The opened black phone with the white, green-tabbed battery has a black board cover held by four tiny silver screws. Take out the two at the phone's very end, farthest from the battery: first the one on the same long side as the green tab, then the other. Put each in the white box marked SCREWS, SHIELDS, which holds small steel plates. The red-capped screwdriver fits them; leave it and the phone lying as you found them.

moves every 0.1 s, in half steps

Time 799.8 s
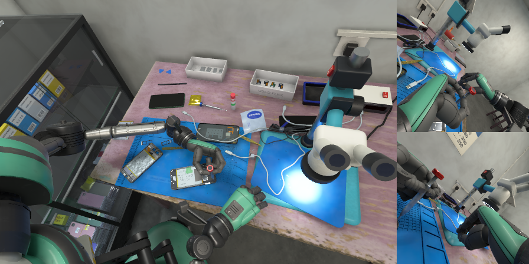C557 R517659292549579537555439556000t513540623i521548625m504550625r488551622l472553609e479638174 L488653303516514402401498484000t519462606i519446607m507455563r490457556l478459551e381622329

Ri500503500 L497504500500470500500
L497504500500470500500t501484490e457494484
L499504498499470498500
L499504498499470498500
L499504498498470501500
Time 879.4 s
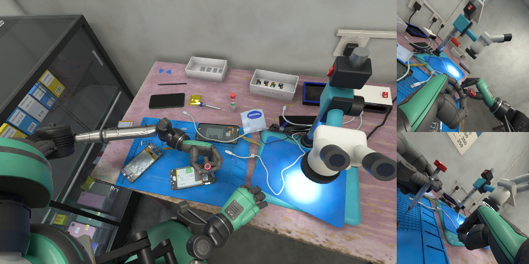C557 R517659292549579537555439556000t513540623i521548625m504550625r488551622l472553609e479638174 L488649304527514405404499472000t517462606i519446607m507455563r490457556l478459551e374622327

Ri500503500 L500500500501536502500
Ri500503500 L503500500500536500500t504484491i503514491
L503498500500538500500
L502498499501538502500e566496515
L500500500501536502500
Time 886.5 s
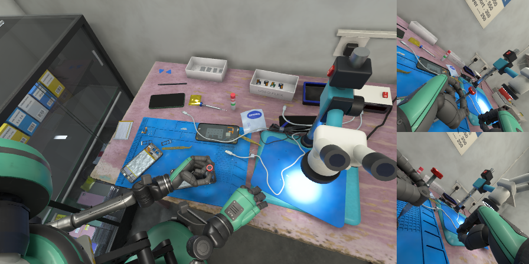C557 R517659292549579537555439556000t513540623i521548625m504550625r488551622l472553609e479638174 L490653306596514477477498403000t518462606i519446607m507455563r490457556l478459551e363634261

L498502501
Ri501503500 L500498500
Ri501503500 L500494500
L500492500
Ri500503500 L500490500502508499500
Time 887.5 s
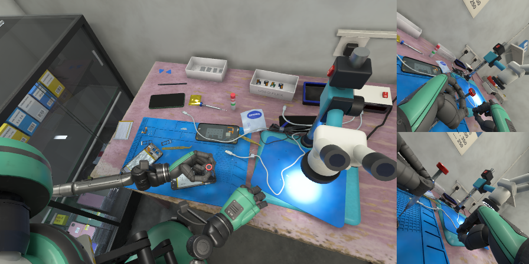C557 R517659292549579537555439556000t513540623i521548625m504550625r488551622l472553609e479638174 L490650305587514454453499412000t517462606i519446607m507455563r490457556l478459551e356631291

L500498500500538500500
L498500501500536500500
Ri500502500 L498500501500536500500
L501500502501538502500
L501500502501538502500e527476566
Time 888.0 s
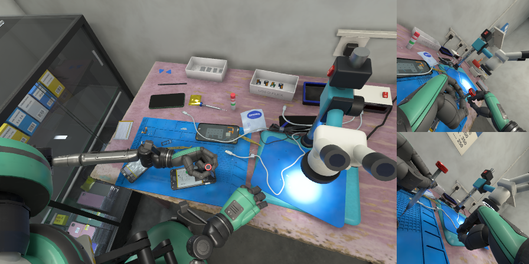C557 R517659292549579537555439556000t513540623i521548625m504550625r488551622l472553609e479638174 L489650304566514426425498433000t517462606i519446607m507455563r490457556l478459551e359624312

L501498502501536502500
Ri501503500 L500498500500536500500
Ri501503500 L500500500500536500500
L500500500501536502500
Ri500503500 L501500502501536502500
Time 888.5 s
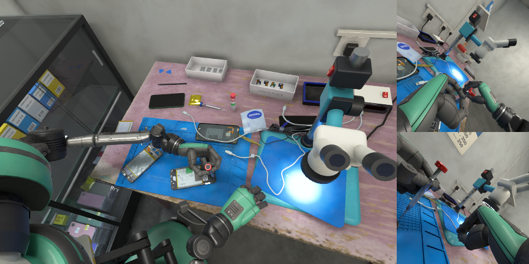C557 R517659292549579537555439556000t513540623i521548625m504550625r488551622l472553609e479638174 L488649304537514408407498462000t517462606i519446607m507455563r490457556l478459551e369621325

Ri500503500 L501500502501536502500
L501500502501536502500
L500498500500538500500
L502498499500538500500
L502500499501536502500e563500517
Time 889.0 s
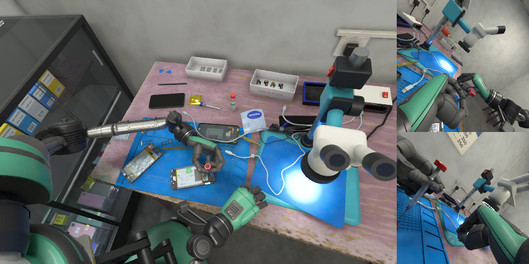C557 R517659292549579537555439556000t513540623i521548625m504550625r488551622l472553609e479638174 L487649303503513401400498497000t517462606i519446607m507455563r490457556l478459551e384622330

L502500499501536502500
Ri500502500 L502498499500536500500
L502498499500536500500
L502498499500538500500
L502500499503536500500
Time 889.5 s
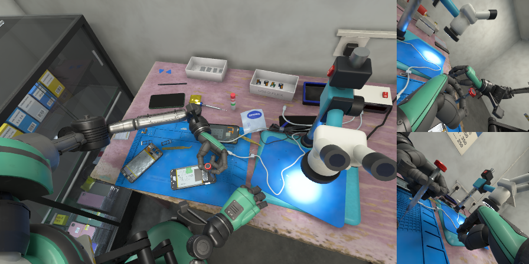C557 R517659292549579537555439556000t513540623i521548625m504550625r488551622l472553609e479638174 L486649303469513406405498531000t517462606i519446607m507455563r490457556l478459551e403622331

Ri501503500 L499500498503528500500
Ri501503500 L499502498500520500500t504485491
Ri500503500 L500506500
L500508500
L500506500
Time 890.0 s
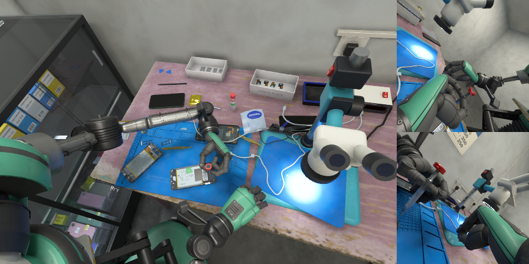C557 R517659292549579537555439556000t513540623i521548625m504550625r488551622l472553609e479638174 L486650304455513412411498545000t518462606i519446607m507455563r490457556l478459551e412621330

L500504500
Ri501502500
hold
hold
Ri500503500
Ri500503500
Ri500503500
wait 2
L500500500
L500502500
L501502502
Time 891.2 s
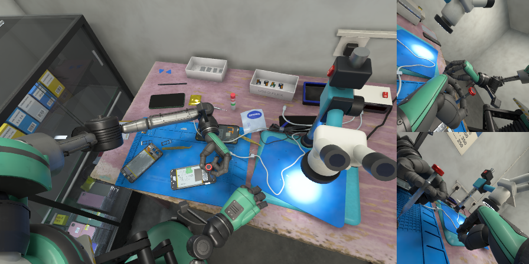C557 R517660292549579537555439556000t513540623i521548625m504550625r488551622l472553609e479638174 L486651304455513412411498545000t518462606i519446607m507455563r490457556l478459551e412622330

L501504502
L500504500
L500504500
L500504500
hold
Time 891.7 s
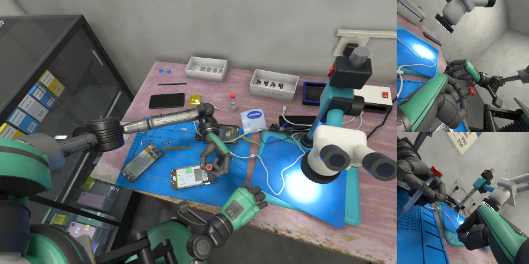C557 R517659292549579537555439556000t513540623i521548625m504550625r488551622l472553609e479638174 L486652304455513412411498545000t519462606i519446607m507455563r490457556l478459551e413622329

L500504497
L502504496
L500504497
hold
L499504498
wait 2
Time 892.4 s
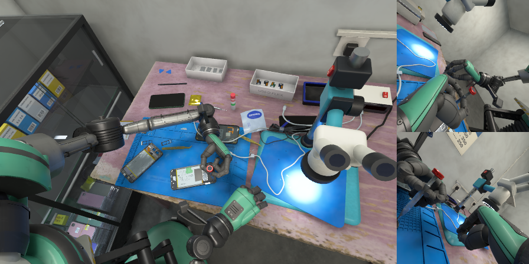C557 R517659292549579537555439556000t513540623i521548625m504550625r488551622l472553609e479638174 L486652303455514412411499545000t519462606i519446607m507455563r490457556l478459551e413622329

Ri500502500 L500504500501494502500
L498504501501486502500
L497504502500478500500
L498504501500472500500
L498504501498470501500e439502506
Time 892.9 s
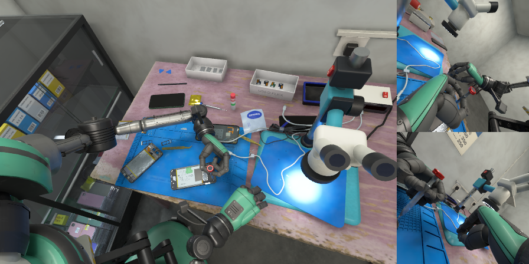C557 R517659292549579537555439556000t513540623i521548625m504550625r488551622l472553609e479638174 L487652303469514406405498531000t519462606i519446607m507455563r490457556l478459551e404623330

Ri501503500 L497504500498470501500
Ri501503500 L497504500500470500500
L498504501500468500500
Ri500503500 L498504501498468501500
Ri500503500 L497504500498470501500
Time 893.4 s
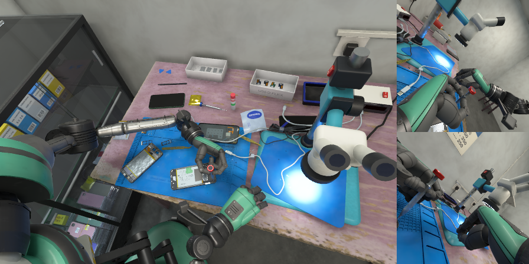C557 R517659292549579537555439556000t513540623i521548625m504550625r488551622l472553609e479638174 L488652303496514401400498503000t519462606i519446607m507455563r490457556l478459551e389623330

L497504500500470500500t500485492i503515490
L497504500500470500500
L497504500498470501500
L497504500497470500500
L498504501499470498500
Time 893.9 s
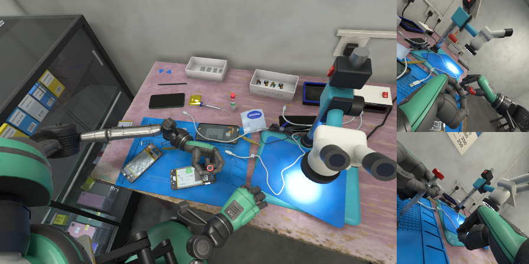C557 R517659292549579537555439556000t513540623i521548625m504550625r488551622l472553609e479638174 L488653303523514404403498476000t519462606i519446607m507455563r490457556l478459551e376623327

L500504500500468500500e459498480
Ri500502500 L499504498500468500500
L499504498500470500500
L499504498499470498500
L499504498499470498500
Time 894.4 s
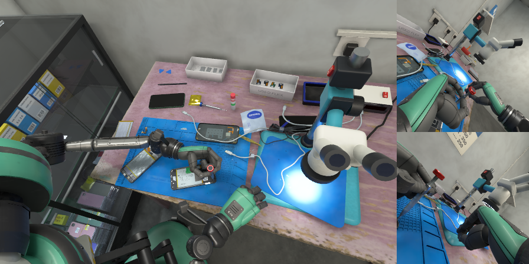C557 R517659292549579537555439556000t513540623i521548625m504550625r488551622l472553609e479638174 L489653304549514414413499450000t519462606i519446607m507455563r490457556l478459551e366623320

Ri501503500 L499504498500470500500
Ri501503500 L498504501498470501500
L498504501497470500500
Ri500503500 L500504500499470498500
Ri500503500 L499504498500468500500
